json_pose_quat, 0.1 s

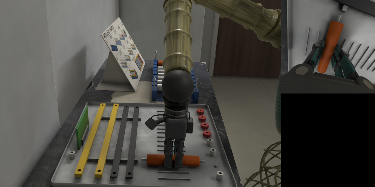R 612 245 792, 0 -1 -100, -5 -100 1, 31. Base. Camera 720 989 1335, -1 -91 -41, -100 1 1
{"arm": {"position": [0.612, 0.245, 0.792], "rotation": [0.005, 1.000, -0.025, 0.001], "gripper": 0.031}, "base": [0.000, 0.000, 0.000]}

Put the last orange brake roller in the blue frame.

{"arm": {"position": [0.612, 0.245, 0.793], "gripper": 0.001}}
